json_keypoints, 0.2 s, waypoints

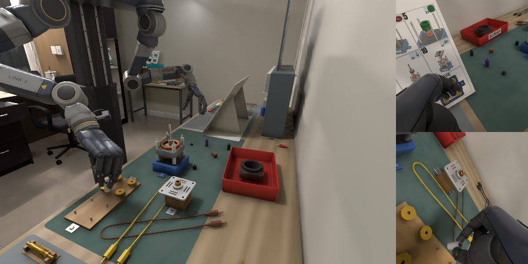R 420 -297 881, 12 -32 -94, 94 33 1, 0, tips 15 37 124, 16 59 125, 7 44 68, -10 40 61, -21 40 54. L 242 305 903, 1 -42 -91, -100 -2 0, 95, tips 15 8 124, 21 -101 126, 4 -102 125, -13 -102 121, -28 -100 105. Base. Camera 855 -502 1202, -53 75 -39, 81 59 2
{"right": {"points": [405.6, -258.4, 993.3, 410.4, -300.2, 880.5, 429.3, -293.6, 880.6], "thumb": [15.0, 36.9, 124.1], "index": [16.2, 58.7, 125.4], "middle": [6.5, 44.0, 68.2], "ring": [-9.6, 40.3, 60.6], "little": [-20.7, 39.5, 54.4]}, "left": {"points": [240.1, 356.2, 1011.8, 184.1, 304.2, 902.9, 299.2, 306.5, 903.4], "thumb": [15.1, 8.3, 124.2], "index": [20.6, -101.5, 125.5], "middle": [3.5, -102.2, 125.2], "ring": [-13.0, -102.2, 121.5], "little": [-27.8, -100.0, 104.7]}, "base": [0.0, 0.0, 0.000]}

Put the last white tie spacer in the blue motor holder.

{"right": {"points": [399.5, -223.2, 1027.7, 406.1, -264.8, 914.9, 424.6, -257.3, 915.0], "thumb": [16.7, 47.7, 120.3], "index": [17.7, 48.4, 122.0], "middle": [6.5, 44.0, 66.0], "ring": [-9.6, 40.4, 58.2], "little": [-20.6, 39.6, 52.9]}, "left": {"points": [240.3, 356.4, 1011.9, 184.3, 304.4, 903.0, 299.3, 306.7, 903.6], "thumb": [15.1, 8.1, 124.2], "middle": [3.5, -102.4, 125.2], "ring": [-13.0, -102.4, 121.4], "little": [-28.1, -101.0, 104.4]}, "base": [0.1, -0.1, 0.000]}
